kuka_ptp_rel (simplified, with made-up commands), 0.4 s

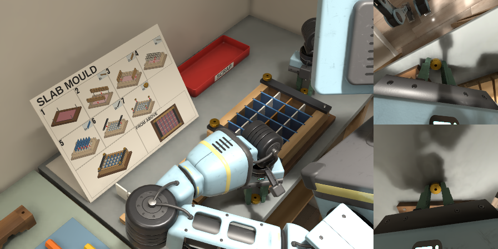R joints 127 52 -90 103 93 -93 -58, 523 -275 15, 0 0 -100, -94 -33 0, 26. L joints 133 42 -93 137 -82 86 63, 344 140 14, 0 -1 -100, 53 85 -1, 26. Torso joints 316. Base. Camera -92 717 971, 55 -46 -70, -66 -75 -2

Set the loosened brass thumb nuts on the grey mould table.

R: PTP_REL {A1 -0.09, A2 0.13, A3 0.13, A4 -0.12, A5 0.26, A6 0.12, A7 -0.20}
R: GRIP(41.7)
L: PTP_REL {A1 0.02, A2 0.06, A3 0.03, A4 0.35, A5 -0.17, A6 -0.09, A7 0.30}
L: GRIP(42.3)
